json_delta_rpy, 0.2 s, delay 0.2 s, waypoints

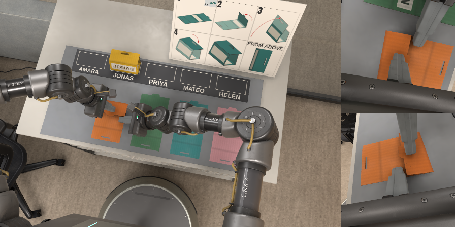R 462 124 800, 1 77 -63, 100 -2 0, 0. L 495 173 809, -1 -34 -94, -100 2 0, 0. Base. Camera 269 -106 1879, 22 5 -97, 17 -99 -1

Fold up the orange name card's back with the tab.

{"right": {"position": {"x": 2.4, "y": -0.8, "z": 3.4}, "rotation": {"roll": -0.8, "pitch": -0.3, "yaw": -0.6}}, "left": {"position": {"x": -8.1, "y": 1.0, "z": 48.7}, "rotation": {"roll": -0.2, "pitch": 0.1, "yaw": -0.1}}, "base": {"forward": -0.1, "left": 0.0, "turn_left": -0.1}}
